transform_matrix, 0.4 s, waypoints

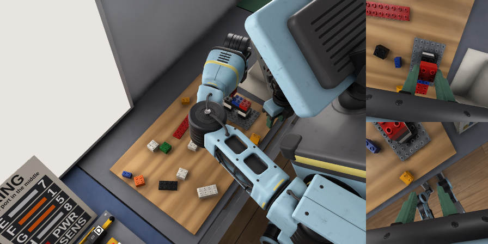R 303 -97 836, 0 0 -100, -37 -93 0, 41. L 495 -119 849, 0 0 -100, -2 -100 0, 31. Base. Camera 154 535 1741, 37 -41 -83, -79 -61 -6
right matrix: 0.929 -0.371 0.004 0.303 -0.371 -0.929 0.003 -0.097 0.003 -0.004 -1.000 0.836; gripper: 0.041
left matrix: 1.000 -0.020 0.000 0.495 -0.020 -1.000 0.004 -0.119 0.000 -0.004 -1.000 0.849; gripper: 0.031
base: 0.000 0.000 0.000

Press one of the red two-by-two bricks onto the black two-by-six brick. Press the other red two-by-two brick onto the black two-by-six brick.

right matrix: 0.929 -0.371 0.004 0.303 -0.371 -0.929 0.003 -0.096 0.002 -0.005 -1.000 0.836
left matrix: 1.000 -0.015 -0.002 0.496 -0.015 -1.000 0.004 -0.120 -0.002 -0.004 -1.000 0.845; gripper: 0.001
